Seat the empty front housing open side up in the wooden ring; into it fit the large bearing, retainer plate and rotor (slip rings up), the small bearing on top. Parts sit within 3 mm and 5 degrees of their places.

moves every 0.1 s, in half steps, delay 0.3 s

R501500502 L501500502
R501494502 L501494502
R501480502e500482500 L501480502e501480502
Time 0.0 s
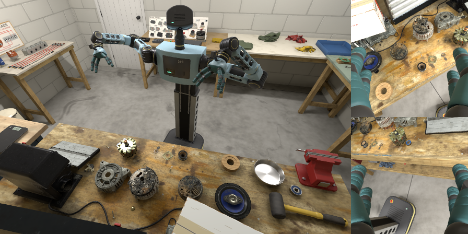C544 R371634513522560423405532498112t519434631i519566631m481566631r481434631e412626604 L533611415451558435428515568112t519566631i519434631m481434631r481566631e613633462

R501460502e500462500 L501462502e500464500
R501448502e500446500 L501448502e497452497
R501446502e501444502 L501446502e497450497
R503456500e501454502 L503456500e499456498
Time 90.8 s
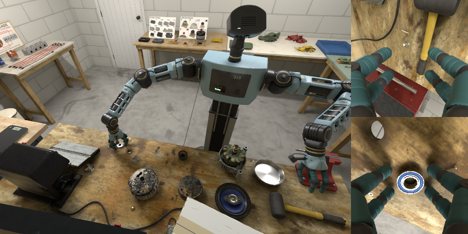C544 R404717413501600500409501459045t518470631i519531631m481530631r481469631e448629466 L631671323503585447512552584048t519532631i519469631m481469631r481531631e688615401

Rt500504500i500496500m500496500
Rt500504500i500496500m500496500r500505500
Rt500504500i500496500m500496500r500505500
Rt500504500i500496500m500496500r500505500
Rt500504500i500496500m500496500r500505500
Rt500504500i500496500m500496500r500505500
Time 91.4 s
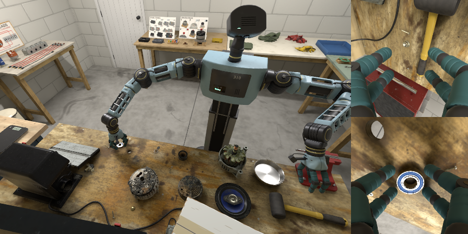C544 R404717413501600500409501459034t518475631i519526631m481525631r481475631e448629466 L631671323503585447512552584048t519532631i519469631m481469631r481531631e688615401

Rt500504500i500496500m500496500r500505500
Rt500504500i500496500m500496500r500505500
Rt500504500i500496500m500499500r500502500
Rt500501500i500498500m500498500r500503499
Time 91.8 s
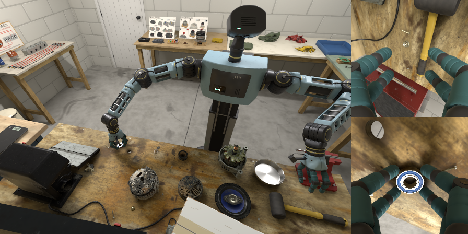C544 R404717413501600500409501459025t518480631i519522631m481522631r481480631e448629466 L631671323503585447512552584048t519532631i519469631m481469631r481531631e688615401

Rt500504498i500492497m500491497r500509496
Rt500506497i500489496m500488496r500512495
R501486502t500506498r500511496
R501460502
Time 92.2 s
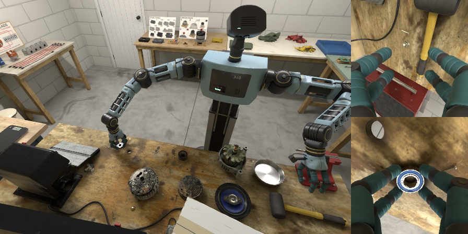C544 R404717413501600500409501459022t518482631i519520631m481521631r481482631e448629466 L631671323503585447512552584048t519532631i519469631m481469631r481531631e688615401

R513430497498498504500
R532408491494496508500
R564406482489492515500i500489497
R596418474483488520500t500506498i500488496m500488496r500512496
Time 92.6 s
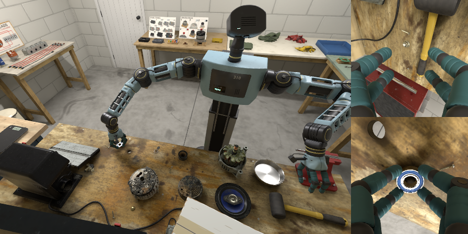C544 R404713413500600500409500459020t519483630i519519630m481519630r481483630e448627468 L630671323503585447512552584048t519532631i519469631m481469631r481531631e688615401

R619434464477486525500t500507497i500486495m500486495r500514495
R632444458475484526500t500508497i500486495r500515495
R638450456475482526500m500486495
R640452455477482522500
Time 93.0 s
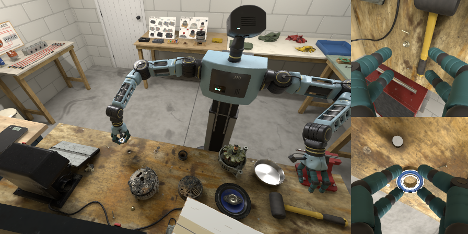C544 R416700409490599492412487454019t519483630i519519630m481519630r481483630e447621482 L631671324503585447512552584048t519532631i519469631m481469631r481531631e688615401

R640456455479482518500i500486495r500515494
R641458456479482513500
R640460457482482507500
R640462457487482503500e491496458
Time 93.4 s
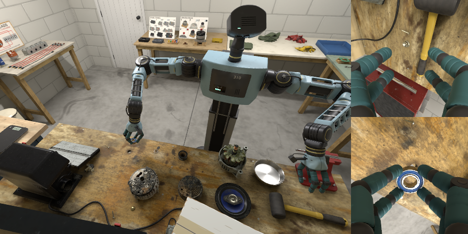C544 R437692401478595478420469449019t519484630i519519630m481519630r481483631e448620488 L631671323503585447512552584048t519532631i519469631m481469631r481531631e688616401

R638464456490482498500e489492444
R638466456493482495500
R637468454495480491500
R637468457497480490500
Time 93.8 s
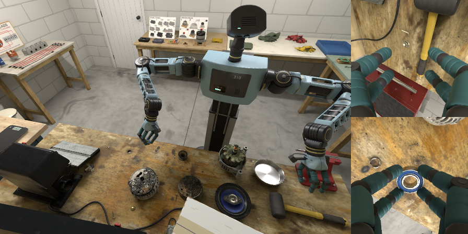C544 R459686394477592468426462445019t519484630i519519630m481519630r481483631e448620483 L631671323503585447512552584048t519532631i519469631m481469631r481531631e688615401

R637468457495480488500
R637468457495482488500e508490399
R637468457495482488500e519488392
R637468457497482490500e523484391
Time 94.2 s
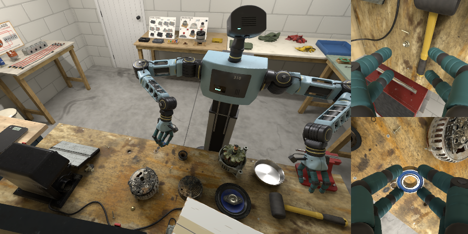C544 R481681387485592464430464438019t519484630i519519630m481519630r481484631e447619469 L631671323503585447512552584048t519532631i519469631m481469631r481531631e688616401

R637468457498482488500
R639466460499482490500
R640466465502482490500
R641468474509480492500e563486386
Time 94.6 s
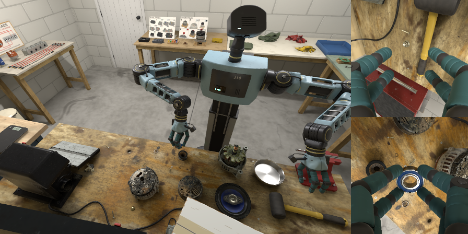C544 R504676379494592461435467432019t519484630i519519630m481519630r481484631e451617452 L631671323503585447512552584048t519532631i519469631m481469631r481531631e688616401

R642468482513480494500e577480387
R644468490521480497500
R645468500527482501500
R645468510534482503500
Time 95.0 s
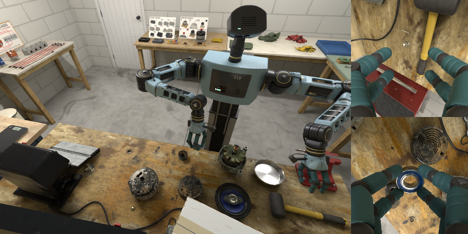C544 R526671374501594465441472424019t519483630i519519630m481519630r481484631e460615433 L631671323503585447512552584048t519532631i519469631m481469631r481531631e688615401

R642470516535482504500
R636472521536482506500
R619476520534484506500
R596480518527488504500
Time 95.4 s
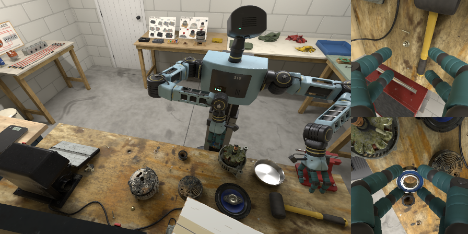C544 R549666375502598481449485415019t519484630i519519630m481519630r481484631e478612417 L631671323503585447512552584048t519532631i519469631m481469631r481531631e688616401

R565486515520492502500e573490475
R536492511e544492486
R514496507e519496494
hold
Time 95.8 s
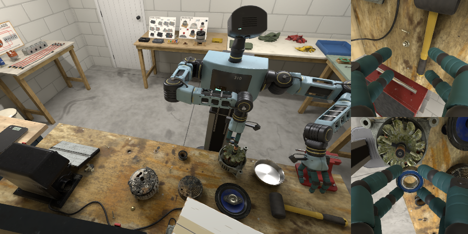C544 R567663378500600498456498410019t519484630i519519630m481519630r481484631e496611409 L631671323503585447512552584048t519532631i519469631m481469631r481531631e688616401

hold
hold
Rt499506498i501485494m501486495r501515494
hold
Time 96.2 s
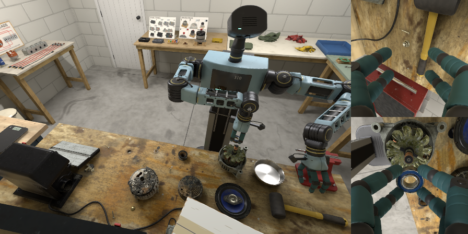C544 R568663378500600500456500410019t519484630i519519630m481519630r481484631e498610408 L631671323503585447512552584048t519532631i519469631m481469631r481531631e688616401

R497498503i501486495m501486495r501515494
R495498504
hold
hold
hold
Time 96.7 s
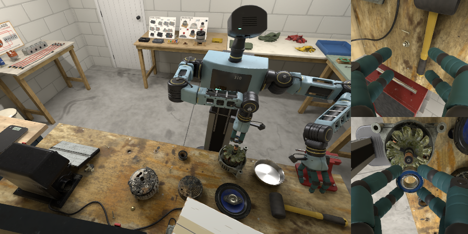C544 R568663378500600500456500410019t519483630i519518630m481518630r481483631e498610408 L631671323503585447512552584048t519532631i519469631m481469631r481531631e688616401

hold
R508514501
R519530497500498500500
R520542496
R519546497
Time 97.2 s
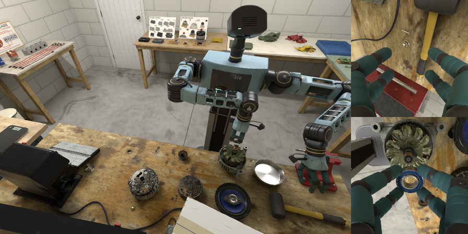C544 R568663378500600500456500410019t519483630i519518630m481518630r481483631e498611408 L631671323503585447512552584048t519532631i519469631m481469631r481531631e688616401

R510540499
R504534502
R498522504i501486495m501486495r501515494
hold
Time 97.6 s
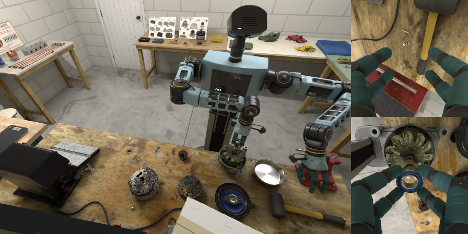C544 R571669377500600500457500410019t519483630i519518630m481518630r481483631e501614407 L631671323503585447512552584048t519532631i519469631m481469631r481531631e688616401

Ri501486495m501486495r501515494
Ri501486495m501486495r501515494
Ri501486495m501486495r501515494
R500498503i501486495m501486495r501515494
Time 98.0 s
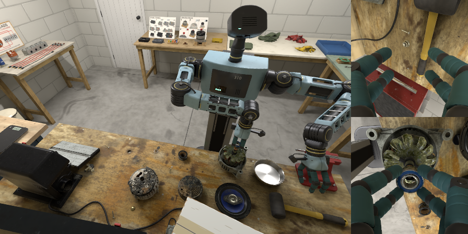C544 R572673377500600500457500410019t519483630i519518630m481518630r481483631e501615407 L631671323503585447512552584048t519532631i519469631m481469631r481531631e688616401

R500500503i501486495m501486495r501515494
R500502503i501486495m501486495r501515494
R500504503i501486495m501486495r501515494
R500506503i501486495m501486495r501515494
R500508503i501486495m501486495r501515494
R498508504i501486495m501486495r501515494
R498508504i501486495m501486495r501515494
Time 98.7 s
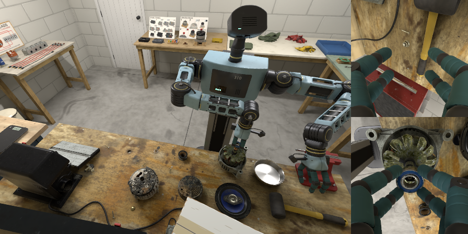C544 R572673377500600500457500410019t519483630i519518630m481518630r481483631e501616407 L631671323503585447512552584048t519532631i519469631m481469631r481531631e688616401

Ri501486495m501486495r501515494
Ri501486495m501486495r501515494
Ri501486495m501486495r501515494
Ri501486495m501486495r501515494
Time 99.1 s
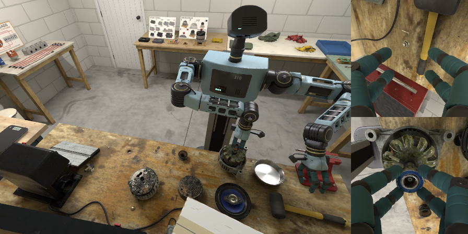C544 R572675377500600500457500410019t519483630i519518630m481518630r481483631e501616407 L631671323503585447512552584048t519532631i519469631m481469631r481531631e688616401

Ri501486495m501486495r501515494
R500500503i501486495m501486495r501515494
R498510501i501486495m501486495r501515494
R497522503500502500500i501486495m501486495r501515494
R497528503500508500500i501486495m501486495r501515494
R498526504500518500500i501486495m501486495r501515494
R500520503500530500500i501486495m501486495r501515494
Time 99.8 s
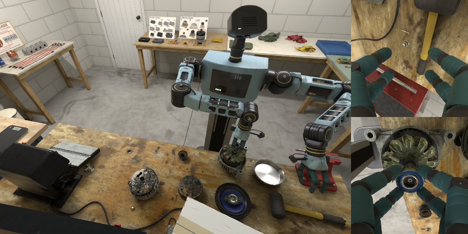C544 R572676377500600500457500410019t519483630i519518630m481518630r481483631e501617407 L631671323503585447512552584048t519532631i519469631m481469631r481531631e688616401

R500516503500540500500i501486495m501486495r501515494
R500512503500544500500i501486495m501486495r501515494e504502499
R498510504497548500500i501486495m501486495r501515494e500500500
R498508504497548500500i501486495m501486495r501515494e500500500
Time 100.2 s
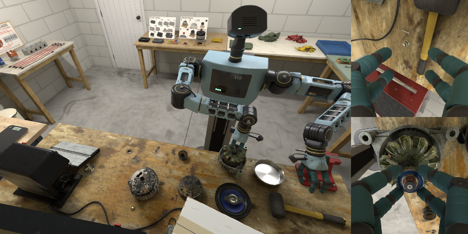C544 R572680377500600500448500415019t519483630i519518630m481518630r481483631e501619407 L631671323503585447512552584048t519532631i519469631m481469631r481531631e688616401

R498510504500548500500i501486495m501486495r501515495e504506499
R498508501500548500500i501486495m501486495r501515495e504504499
R500510503500548500500i501486494m501486494r501515494e504504499
R500512503500548500500i501486495m501486495r502515494
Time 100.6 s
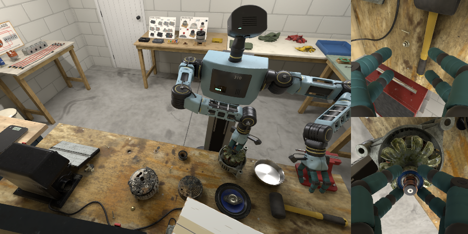C544 R572682377500600500428500431019t519483630i519518630m481518630r481484630e501620407 L631671323503585447512552584048t519532631i519469631m481469631r481531631e688616401

R500512503500544500500i502486495m502486495r502515494
R498514504500532500500i502486495m502486495r502515494
R498514504500520500500i502486495m502486495r502515494
R498512504i502486495m502486495r502515494
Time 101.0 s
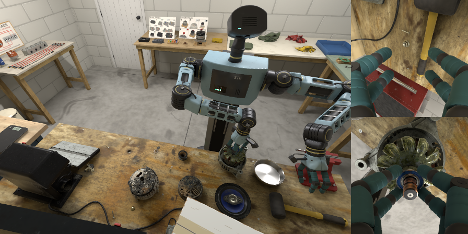C544 R572684377500600500412500453019t519483630i519518630m481518630r481483631e502620407 L631671323503585447512552584048t519532631i519469631m481469631r481531631e688616401

Ri502486495m502486495r502515494
Ri502486495m502486495r502515494
Ri502486495m502486495r502515494
Ri502486495m502486495r502515494
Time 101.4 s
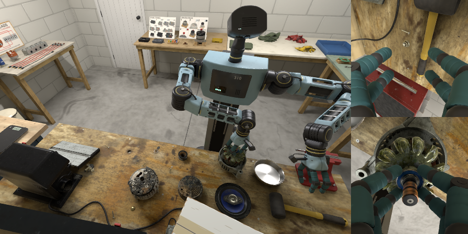C544 R572686377500600501407500463019t519483630i519518630m481518630r481483631e502621407 L631671323503585447512552584048t519532631i519469631m481469631r481531631e688616401

Ri502486495m502486495r502515494
Rt500503499i501493498m501493498r501508497
Rt500499500i500499500m500499500r500499500
Rt500498500i500502500m500502500r500498500
Rt500496500i500504500m500504500r500496500
Rt500492500i500508500m500508500r500490500
Rt500490501i500510500m500510500r500489500
Rt500493501i500507501m500506501r500492500
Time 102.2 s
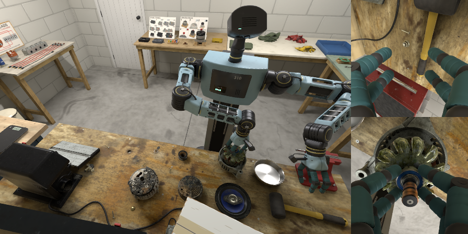C544 R572686377500600501407500463022t519481630i519520630m481520630r481481631e502622407 L631671323503585447512552584048t519532631i519469631m481469631r481531631e688616401

Rt500497501i500503501r500497500
R500486503
R500464503
R500434503
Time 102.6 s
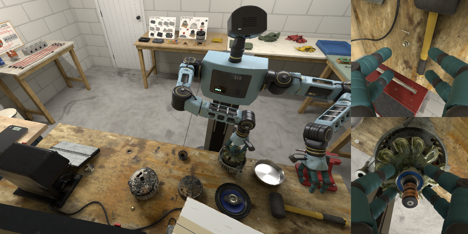C544 R572686377500600501407500463040t519472631i519528631m481528631r481472631e502622407 L631671323503585447512552584048t519532631i519469631m481469631r481531631e688616401

R498406504497500500500
R492394512490500495500e481446506
R485396526481500490500
R477408541471500485500
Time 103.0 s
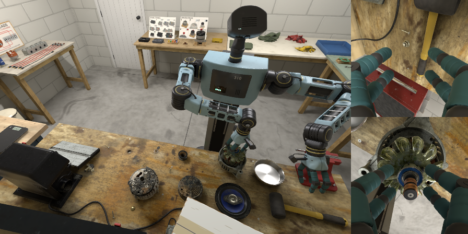C544 R572680377500600500407500463040t519472631i519528631m481528631r481472631e501618407 L631671323503585447512552584048t519532631i519469631m481469631r481531631e688616401

R473422549465500480500
R470434552463500479500
R473442549463500479500
R477454544469500482500
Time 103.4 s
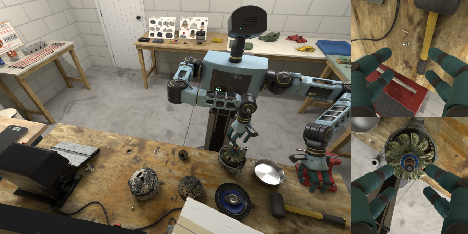C544 R570664381505599489407501463040t519472631i519528631m481528631r481472631e492610410 L631671323503585447512552584048t519532631i519469631m481469631r481531631e688616401

R483464536474500485500
R488474526484500490500
hold
hold
